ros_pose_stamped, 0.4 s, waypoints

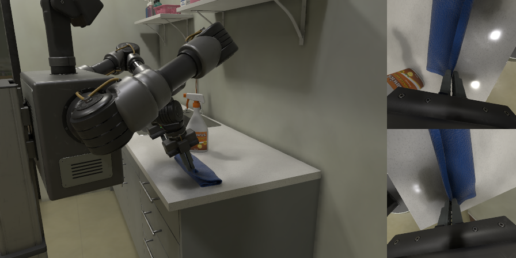R 418 -23 983, 33 -6 -94, 93 -18 33, 4. L 459 199 982, 33 -7 -94, -92 17 -34, 5. Base. Camera -101 -890 1392, 51 82 -26, 85 -53 -2
right_pose: {position: {x: 0.4179, y: -0.0229, z: 0.9834}, orientation: {x: 0.759, y: 0.629, z: 0.108, w: 0.128}}
right_gripper: {position: 0.0040}
left_pose: {position: {x: 0.4587, y: 0.1990, z: 0.9819}, orientation: {x: -0.630, y: 0.757, z: -0.134, w: 0.109}}
left_gripper: {position: 0.0054}
base: {forward: 0.0000, left: 0.0000, turn_left: 0.000}

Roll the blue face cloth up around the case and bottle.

right_pose: {position: {x: 0.4054, y: -0.0205, z: 0.9436}, orientation: {x: 0.758, y: 0.629, z: 0.109, w: 0.131}}
right_gripper: {position: 0.0024}
left_pose: {position: {x: 0.4473, y: 0.2010, z: 0.9431}, orientation: {x: -0.630, y: 0.757, z: -0.134, w: 0.110}}
left_gripper: {position: 0.0071}
